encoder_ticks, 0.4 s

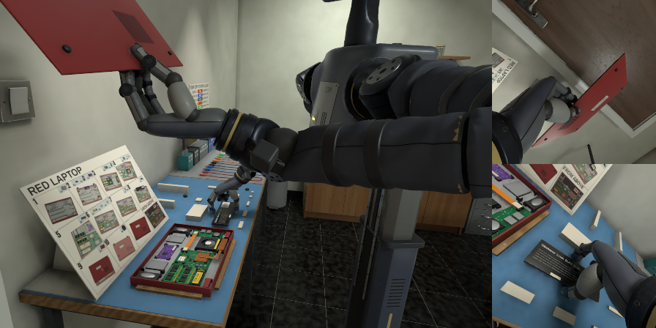R joints -31 27 1 124 5 -57 31, 343 -315 21, 0 0 -100, 98 -20 0, 69, tips 15 5 124, 24 88 126, 6 89 126, -10 40 66, -21 40 59. L joints 45 90 -65 139 -55 -55 -60, 482 321 533, 49 -14 86, -86 3 50, 0, tips 15 -41 124, 20 -53 125, 3 -50 125, -11 -47 118, -28 -53 108. Torso joints 798. Base. Camera 384 724 522, -11 -95 -29, -99 10 4
1691,2359,2058,3456,2108,1402,2406,69,15,5,124,24,88,126,6,89,126,-10,40,66,-21,40,59,2560,3076,1314,3630,1423,1424,1360,0,15,-41,124,20,-53,125,3,-50,125,-11,-47,118,-28,-53,108,798,0,0,2048

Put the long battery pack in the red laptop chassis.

1692,2359,2058,3455,2107,1402,2406,58,15,11,124,24,84,126,6,84,126,-10,40,66,-21,40,59,2560,3075,1314,3630,1423,1424,1360,0,17,-79,100,19,-29,112,5,-37,118,-11,-45,117,-27,-53,108,798,0,0,2048
